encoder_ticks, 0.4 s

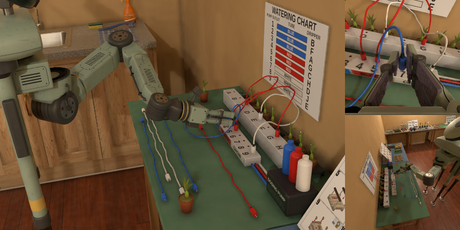R joints -38 107 100 136 -23 -82 63, 747 -192 124, 93 -14 -33, -9 -98 16, 13. Torso joints 602. Base. Camera 133 -1215 720, 34 83 -44, 91 -41 -6
1617,3267,3184,3601,1787,1118,2763,13,602,0,0,2048

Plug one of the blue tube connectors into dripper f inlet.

1645,3255,3322,3591,2054,1086,2752,0,602,0,0,2048
